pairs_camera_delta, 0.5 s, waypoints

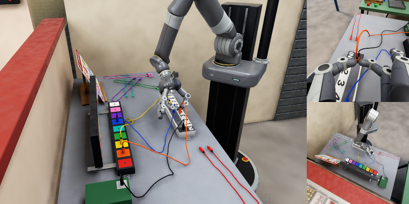R 125 32 1210, 33 88 -33, -91 21 -36, 3, tips 0 -15 160, 30 99 175, 0 11 162, -30 94 176. Base. Camera 1535, -1 -88 -48

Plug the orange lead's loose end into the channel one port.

position x=+2 y=+33 z=+19 rotation rx=-0.4 ry=+0.1 rz=-0.1 grip=-3 thumb thumb_x=+0 thumb_y=+22 thumb_z=-16 index index_x=+0 index_y=+0 index_z=+0 middle middle_x=+0 middle_y=-32 middle_z=-24 ring ring_x=+0 ring_y=+0 ring_z=+0 | base forward=+0 left=+0 turn_left=+0.0
